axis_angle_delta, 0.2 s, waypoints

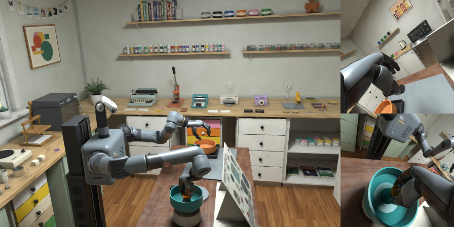R 552 -289 139, 0 0 -100, -62 78 0, 26, tips 16 24 124, 25 68 125, 6 66 125, -13 40 67. L 618 184 245, 44 10 -89, -87 -20 -45, 44, tips 16 -17 123, 26 -77 125, 6 -77 125, -15 -77 121. Base. Camera 688 -1488 943, -15 94 -31, 99 15 -5

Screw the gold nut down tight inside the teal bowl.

right position: 0.0 0.0 -0.1; rotation: 0.00 0.00 -1.00 6.0; gripper: 1.0; thumb: 0.1 1.3 -0.2; index: -0.1 -0.8 -0.2; middle: 0.0 -0.3 -0.2; ring: 0.0 0.0 -0.3
left position: 0.0 0.0 0.0; gripper: 4.3; thumb: 0.0 0.0 0.0; index: 0.0 0.0 0.1; ring: 0.0 0.0 0.0
base: 0.0 0.0 0.0
